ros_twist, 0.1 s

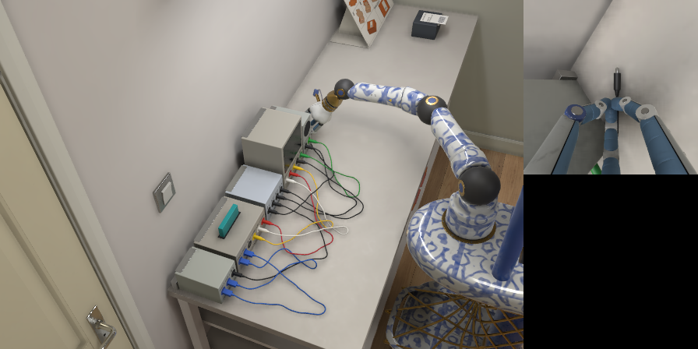R 725 -295 852, 58 13 -81, -79 -18 -59, 0, tips 0 -7 147, 7 4 147, -6 4 147. Base. Camera 68 1230 2287, 35 -61 -71, -90 -43 -8

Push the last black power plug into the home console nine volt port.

twist: {linear: {x: 0.008, y: 0.001, z: -0.041}, angular: {x: 0.02, y: 0.02, z: 0.01}}
gripper: {position: 0.000}
thumb: {thumb_x: 0.000, thumb_y: 0.000, thumb_z: 0.000}
index: {index_x: 0.000, index_y: 0.000, index_z: 0.000}
middle: {middle_x: 0.000, middle_y: 0.000, middle_z: 0.000}
cmd_vel: {linear: {x: 0.000, y: 0.000}, angular: {z: 0.00}}
